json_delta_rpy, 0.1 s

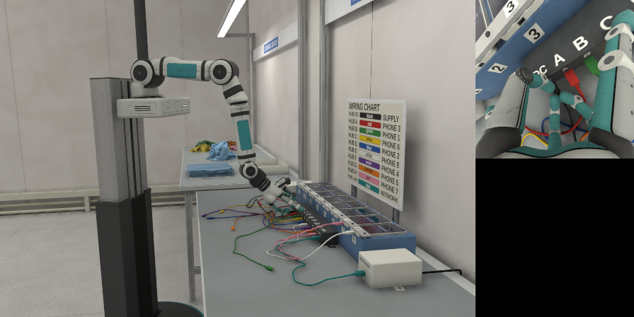R 668 32 875, 65 26 -72, -66 -27 -70, 12, tips 0 -13 133, 109 -36 132, 8 15 132, -7 10 131, -113 -37 129. Base. Camera 912 -1609 1366, -27 95 -16, 96 27 -3

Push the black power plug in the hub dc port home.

{"arm": {"position": {"x": -0.8, "y": -0.3, "z": -0.1}, "grip": 0.07, "thumb": {"thumb_x": 0.0, "thumb_y": -1.0, "thumb_z": 0.0}, "ring": {"ring_x": -1.0, "ring_y": 1.2, "ring_z": 0.5}}}
